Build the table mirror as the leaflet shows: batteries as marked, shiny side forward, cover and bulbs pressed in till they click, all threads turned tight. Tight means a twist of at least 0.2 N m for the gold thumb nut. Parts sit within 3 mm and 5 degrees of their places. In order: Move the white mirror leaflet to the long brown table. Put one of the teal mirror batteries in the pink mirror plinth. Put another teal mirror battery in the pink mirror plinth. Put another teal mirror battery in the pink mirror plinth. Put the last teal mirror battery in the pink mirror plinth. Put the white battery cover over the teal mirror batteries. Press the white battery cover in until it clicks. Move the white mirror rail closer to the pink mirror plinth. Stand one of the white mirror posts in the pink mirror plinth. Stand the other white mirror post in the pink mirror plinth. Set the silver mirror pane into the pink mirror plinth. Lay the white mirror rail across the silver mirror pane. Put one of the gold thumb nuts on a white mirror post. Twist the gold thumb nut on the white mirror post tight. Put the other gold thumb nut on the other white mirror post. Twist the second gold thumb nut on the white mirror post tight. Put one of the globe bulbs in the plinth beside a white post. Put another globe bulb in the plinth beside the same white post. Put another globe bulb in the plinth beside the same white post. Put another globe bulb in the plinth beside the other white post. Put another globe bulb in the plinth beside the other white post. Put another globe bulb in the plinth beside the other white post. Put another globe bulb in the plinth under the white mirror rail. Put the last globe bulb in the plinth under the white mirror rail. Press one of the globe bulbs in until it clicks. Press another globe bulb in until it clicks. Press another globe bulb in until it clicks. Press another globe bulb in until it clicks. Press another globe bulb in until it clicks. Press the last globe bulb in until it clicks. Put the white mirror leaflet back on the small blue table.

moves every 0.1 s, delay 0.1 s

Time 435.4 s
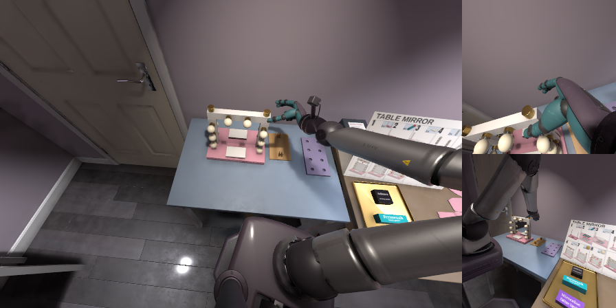C558 R548624374418543538543503590092t515493624i524601626m506600625r490540566l478539559e618565259

R515520488502489504500
R508521493502487503500e542628482
R502523496502485502500
R496526499502483501500e509626504
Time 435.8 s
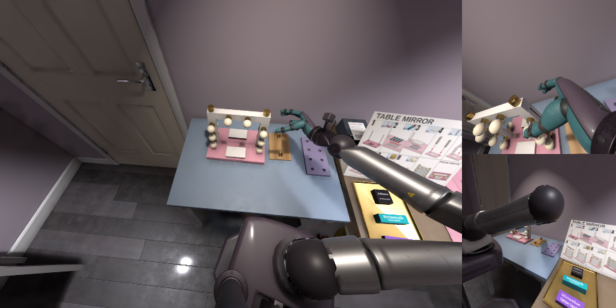C558 R553630370412538528531502595092t515493624i524601626m506600625r490540566l478539559e634604253

R488525501502484501500e497598514
R481523502502486501500e493566517
R477519502501491501500e493533519
R474514502
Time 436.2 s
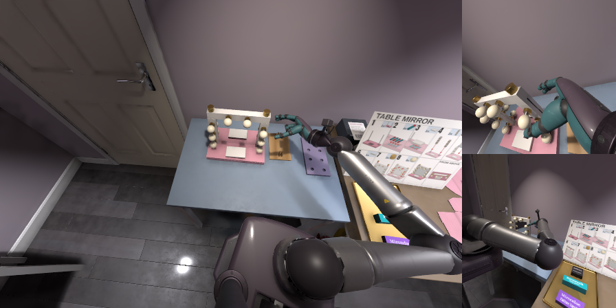C558 R549639370408536513514500599092t515493624i524601626m506600625r490540566l478539559e633630257

R474511502
R474510502t500501500i500499500m500499500
R480507501t500505500i500496500m500495500
R487505500i500496500
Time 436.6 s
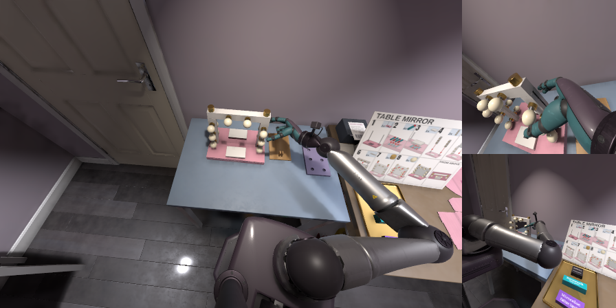C558 R541643371407536510511500599091t515494624i524600626m506600625r490540566l478539559e632629263

Rt500505500i500496500m500495500
R497500499t500504500i500496500m500495500
Rt500505500i500496500m500495500
Rt500505500i500497500m500495500
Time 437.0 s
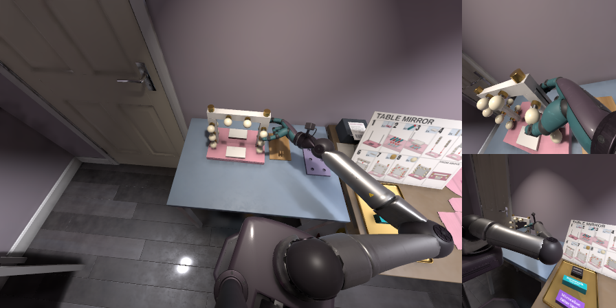C558 R538644371407536511512500599078t515500624i524594626m506593625r490540566l478539559e632628264

Rt500499500i500496500m500495500
Rm500499500
Rt499499500i500496500m500501500
Ri500501500m500501500
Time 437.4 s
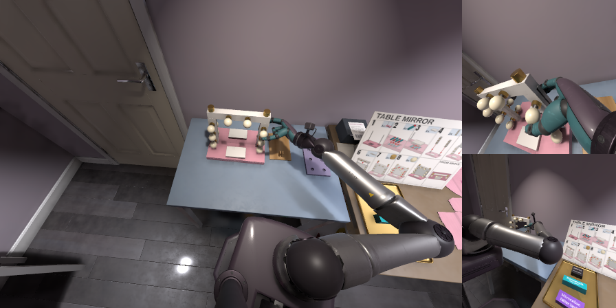C558 R538644371407536511512500599075t515500624i524590626m506590625r490540566l478539559e632627264

Rt500510501i500497500m500495500r500500499
Rt501523500i499490500m500488499r500500497l501500498
Rt502536496i499483499m500482497
Rt501537496i499482500m500481497r500500497l501500497
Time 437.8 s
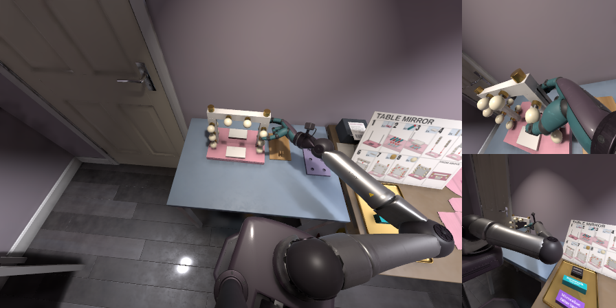C558 R538644371407536511511500599072t515503625i524590626m506590626r490540565l479539559e632627264

Rt501536494i499480499m499480496r500500497
Rm499479496r500500497l500500498
Rr500500497l500500498
Rm500480496r500500497l500501498
Rl500501498
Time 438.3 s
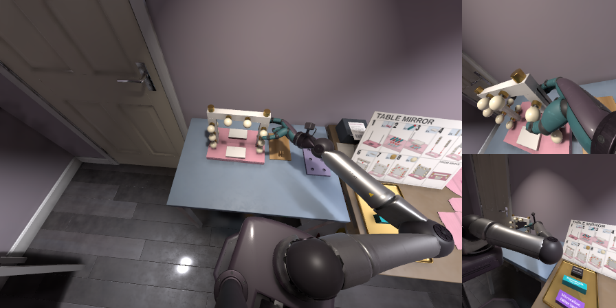C558 R538644371407536510511500599068t516505625i524588626m507589625r490540559l479540554e632627264

Rr500501497l500501498
R499500499t500536495l500501498
Rl500501498
Rr499501499
hold
Rr499501499
Rr500502499
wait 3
Rt499520499i499489500m500489499
R500500499t500502500i500499500m500499500
Rt500498500i500502500m500502500
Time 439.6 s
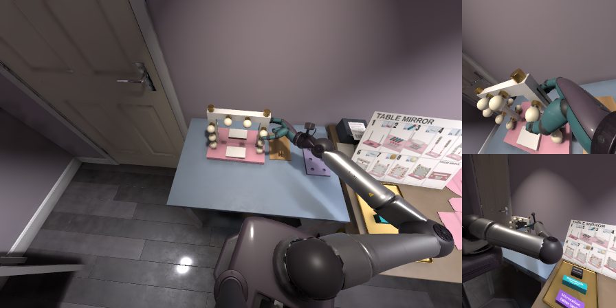C558 R538644371407536510511501599069t516504625i524589626m507589625r490543556l478542551e632627264

Rt500496500i500504500m500504500
Rt499491500i500509500m500509500r500499502l500499501
Rt499489499i499509500m500511500r500498503l500499503
Rt499493500i500507500m500507500r500498506
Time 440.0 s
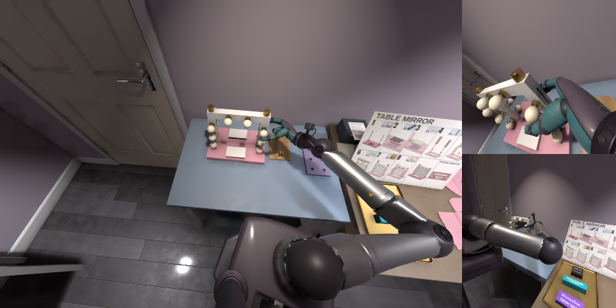C558 R538644371407536511511500599087t516495625i524598626m507598625r490542557l478541552e632628264

Rr500499504l501499506
R500504499500500499500
R499514499500500498500t500501500r500500502
R499523500500500497500r500500502l500500502
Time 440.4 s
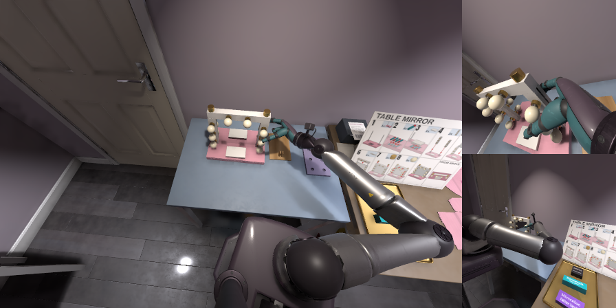C558 R538645371407536511511500599093t515493625i524601626m507601625r490541562l479540558e632628264

R499530500500500497500r500500502
R500531500500500497500r500500502e497512502
R500528499500500497500r500500502
R500521499t500505500i500496500m499495500r500499502l501499501
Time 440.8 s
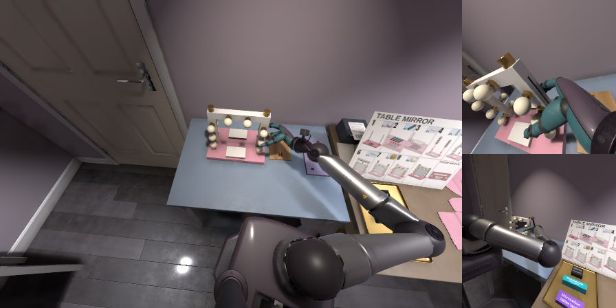C558 R538655371409539510511500599092t515493624i524601626m507601625r490541565l478540559e631632264

R499512499
R498506499t500505500m500495500
Rt500504500i500497500m500495500
Rt500505500i500497500m500495500
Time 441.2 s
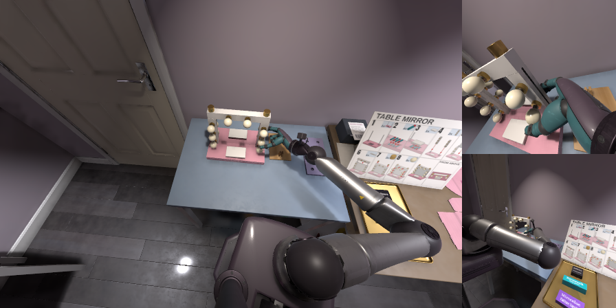C558 R538659371409540510511500599081t515499625i524596626m506595625r490540566l479539560e631633264

Ri500497500m500495500
Rt500499500i500497500m500495500
Rt500499500i500497500m500495500
Ri500497500m500501500
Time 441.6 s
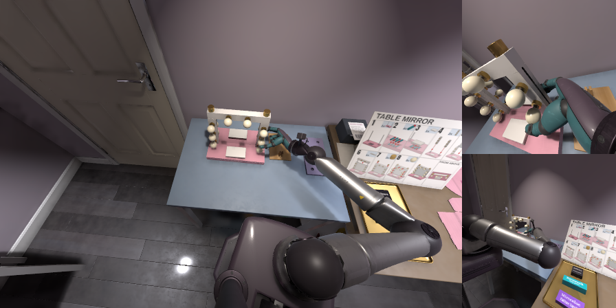C558 R538659371409540510511500599076t515500624i524592626m506590626r490540566l479539560e631633264

Ri500497500m500501500
Ri500497500
Ri500497500
Rt500509501m500496500l500500499
Rt501522500i499492500m500490499r500500497l500500498
Rt501534497i499485499m500484497l501500497
Rt501537496i499482500m500482497r500500497
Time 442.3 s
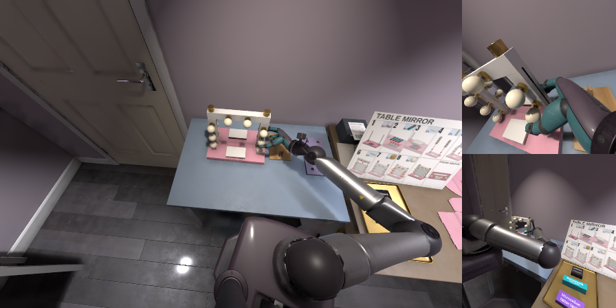C558 R538659371409540510511500599069t516505625i524589626m506589625r490540564l479539558e631633264

Rt501536495i499480499m500480497r500500497l501501497
Rt501536494r500500497
Rr500500497l500500498
Rr500500497l500500498
Rt500522499i499488500m500488499r500500499
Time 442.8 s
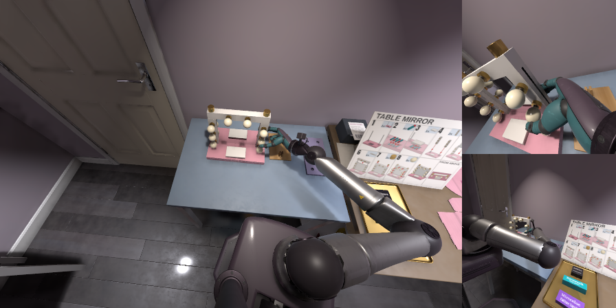C558 R538659371409540510511500599068t516505625i524588626m507588625r490540559l479539554e631633264

R501499499t500504500i500498500m500498500r500500501l500500501
Rt500498500i500502500m500502500
Rt500496500i500504500m500504500
Rt499492500i500508500m500509500r500500501
Rt499489500i500510500m500511500r500500502l500500502
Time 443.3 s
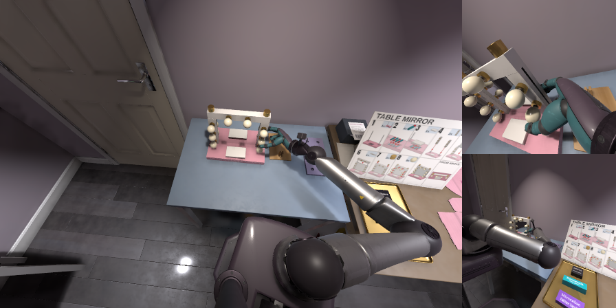C558 R538659371409540510511500599075t516501625i524592626m507592626r490540561l479539555e631633264

Rt499493500i500507500m500507500r500501504
hold
Rr500500502l500500502
R499507499500500498500r500500502
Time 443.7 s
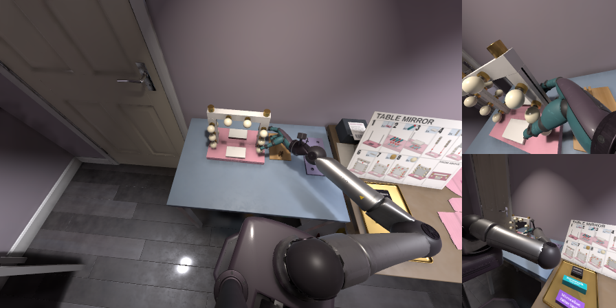C558 R538659371409540510511500599092t515493625i524600626m507600626r491541564l479539557e631633264

R499517499499500496500l500500502
R499526499499500494500
R499530500499500494500
R500530500500500494500
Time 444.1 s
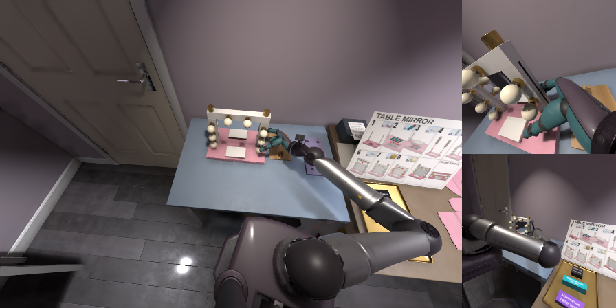C558 R538664371411544510511500599092t515493625i524600626m507600626r491540566l478539559e631633266

R500527499499500494500t500502500i500498500m500497500
R499519499t500504500i500496500m500496500e500492508
R498510499m500496500e500491507
Rt500503500i500497500m500496500e500495504
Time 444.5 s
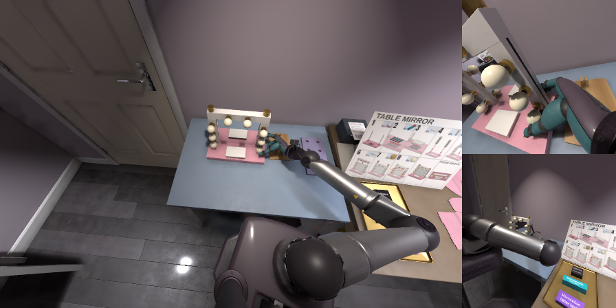C558 R538673371414550510511501599086t516496625i524597626m507597626r491540566l478539559e631631268

Rt500503500i500497500m500496500
Rt499504500m500496500
Ri500497500m500495500
Rt500503500i500497500m500495500
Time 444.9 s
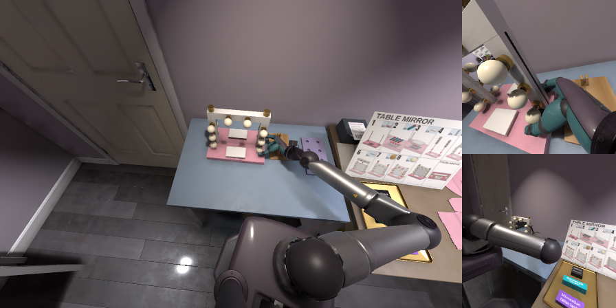C558 R538674371414550510511501599078t515500625i524594626m507593626r491540566l478539559e631631268

Rt500498500m500495500
Ri500497500m500500499
Rm500501500
Rt500499500i500497500
Ri500501500m500499500
Rt500511501i499496500m500493499r500500499l501500499
Rt501525500i499490500m499487498r500500497l501500497
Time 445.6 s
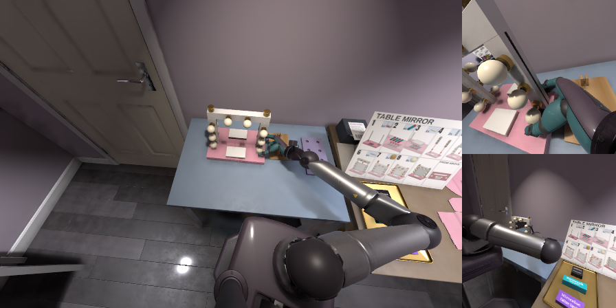C558 R538674371414550510511501599077t515498625i524590626m507591626r491540566l478539559e631631268

Rt502537497i499483499m499482497
Ri499483499m499482497r499500497l501500497
Rt501534496i499481499m500479497r499500497l500500498
Rl500500498
